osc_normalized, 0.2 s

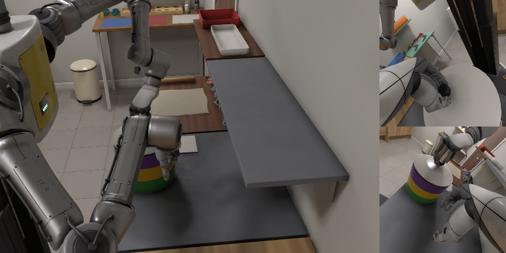R 452 -88 218, 0 0 -100, 9 100 0, 59, tips 12 13 134, 26 88 135, 7 89 135, -11 43 71. L 375 151 226, 0 0 -100, 53 85 0, 24, tips 15 -30 134, 26 -70 135, 6 -69 135, -12 -47 60. Base. Camera 464 -963 919, 6 84 -54, 100 -9 -3

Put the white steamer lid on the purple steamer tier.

[0.000, 0.000, 0.000, 0.000, 0.000, 0.000, -0.14, 0.000, 0.000, 0.000, 0.000, 0.000, 0.000, 0.000, 0.000, 0.000, 0.000, 0.000, 0.000, -0.001, 0.000, -0.023, 0.000, 0.000, 0.000, 0.83, 0.000, 0.000, 0.000, 0.000, 0.000, 0.000, 0.000, 0.000, 0.000, 0.000, 0.000, 0.000, 0.000, 0.000, 0.000]
